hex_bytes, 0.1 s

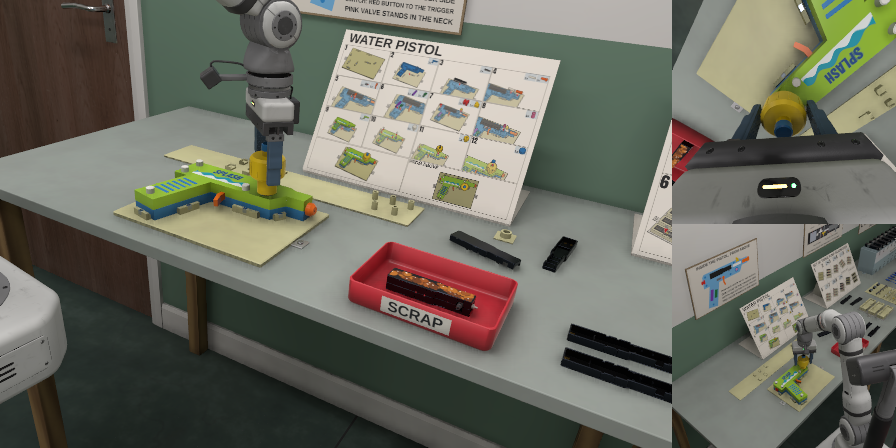R -86 319 829, 0 100 0, -36 0 93, 64. Base. Camera 397, 3 44 90, 100 -8 0

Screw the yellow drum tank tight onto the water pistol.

8008008008008008006B5800800800
